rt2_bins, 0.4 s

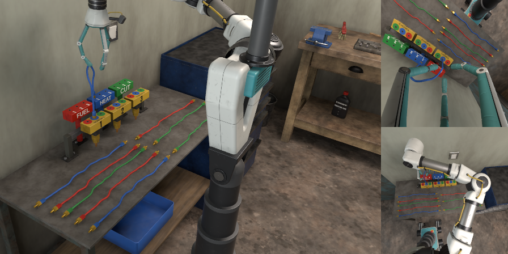R 575 -81 382, 4 2 -100, -9 100 1, 40, tips 0 -26 200, 23 13 199, -23 13 200. Base. Camera -289 876 929, 38 -76 -53, -87 -49 8

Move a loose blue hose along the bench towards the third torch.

0 108 194 87 132 127 72 197 128 128 128 128 128 128 128 128 128 128 128 128
